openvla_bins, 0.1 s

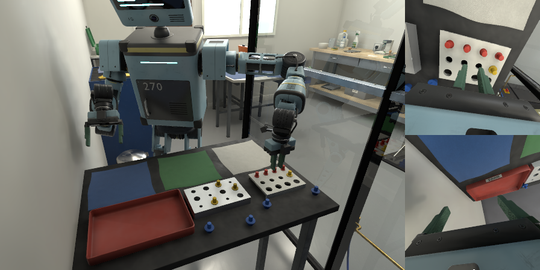R -380 26 917, 12 96 -25, 98 -9 15, 110. L 302 125 960, 2 89 45, 93 -18 31, 24. Base. Camera 629, -2 -89 -45

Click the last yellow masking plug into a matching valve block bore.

128 128 128 128 128 128 255 140 127 131 128 128 128 56 128 128 128
